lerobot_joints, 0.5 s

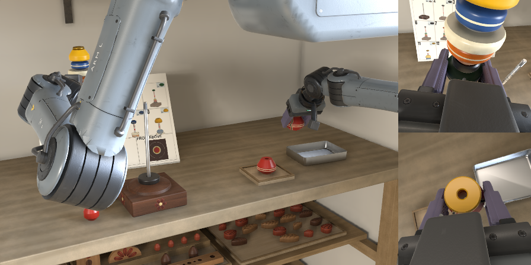R joints -2 17 -2 94 -4 -49 25, 567 -359 147, 69 -14 -71, -20 -98 0, 55. L joints -12 25 8 112 -31 -13 29, 540 273 302, 88 -40 -26, -41 -91 0, 48. Torso joints 578. Base. Camera -583 509 566, 86 -41 -30, -43 -90 -2
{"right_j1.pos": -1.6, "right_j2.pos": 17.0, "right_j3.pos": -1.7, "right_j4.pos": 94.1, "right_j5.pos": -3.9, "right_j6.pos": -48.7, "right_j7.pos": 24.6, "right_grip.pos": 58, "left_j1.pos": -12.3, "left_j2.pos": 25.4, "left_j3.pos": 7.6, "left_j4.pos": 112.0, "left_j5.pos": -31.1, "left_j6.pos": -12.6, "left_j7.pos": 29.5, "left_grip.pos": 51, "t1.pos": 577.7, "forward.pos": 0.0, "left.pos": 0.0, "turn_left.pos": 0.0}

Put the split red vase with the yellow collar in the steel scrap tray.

{"right_j1.pos": 0.9, "right_j2.pos": 18.3, "right_j3.pos": 2.9, "right_j4.pos": 82.7, "right_j5.pos": -1.8, "right_j6.pos": -41.9, "right_j7.pos": 26.1, "right_grip.pos": 48, "left_j1.pos": -12.2, "left_j2.pos": 25.4, "left_j3.pos": 7.6, "left_j4.pos": 112.0, "left_j5.pos": -31.1, "left_j6.pos": -12.6, "left_j7.pos": 29.5, "left_grip.pos": 40, "t1.pos": 577.8, "forward.pos": 0.1, "left.pos": -0.2, "turn_left.pos": 0.0}
